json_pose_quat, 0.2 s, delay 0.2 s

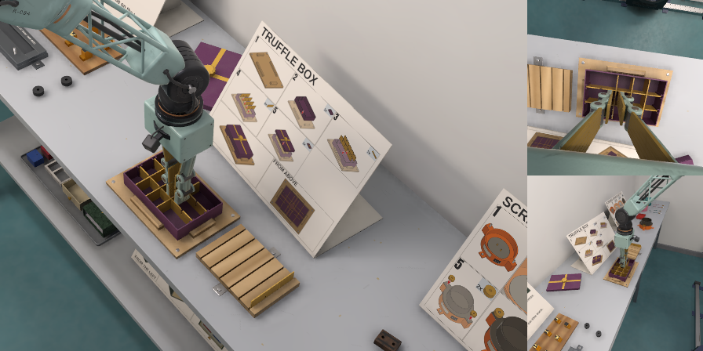R 894 -191 58, 0 0 -100, 1 100 0, 14. Camera 188 -1094 1491, 47 44 -77, 75 -66 8
{"arm": {"position": [0.894, -0.191, 0.058], "rotation": [0.002, -0.003, -1.000, 0.001], "gripper": 0.014}}

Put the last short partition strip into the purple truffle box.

{"arm": {"position": [0.895, -0.228, 0.084]}}
